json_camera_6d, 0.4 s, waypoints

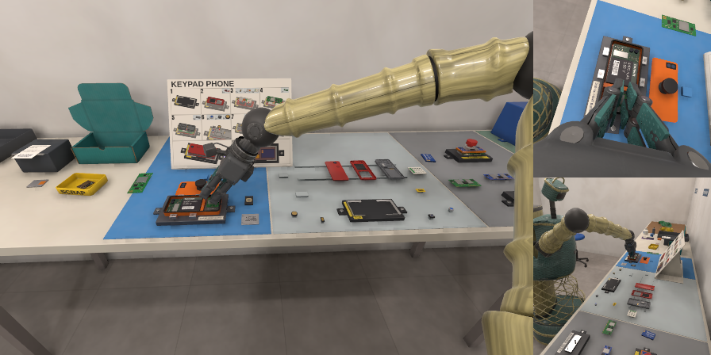R -145 42 676, -58 66 47, 5 -55 83, 8. Base. Camera 469, 0 -83 -56
{"arm": {"position": [-0.145, 0.042, 0.676], "rotation": [-0.815, -0.502, -0.290, 0.045, -0.554, 0.831], "gripper": 0.008}, "base": [0.000, 0.000, 0.000]}

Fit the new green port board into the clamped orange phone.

{"arm": {"position": [-0.146, 0.048, 0.680], "rotation": [-0.812, -0.506, -0.293, 0.043, -0.551, 0.834], "gripper": 0.006}, "base": [0.000, 0.000, 0.000]}
